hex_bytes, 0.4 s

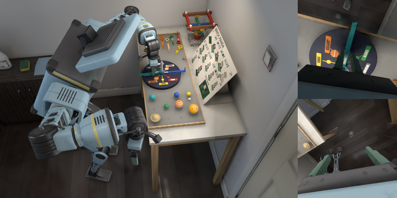R -67 978 539, 0 100 0, -18 0 -98, 110. L -4 1241 1253, 0 100 0, -12 0 99, 21. Base. Camera 1299, -2 77 63, 100 3 0

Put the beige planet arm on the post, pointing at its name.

80080080080080080000064CB526A87E481437ECF5800800800
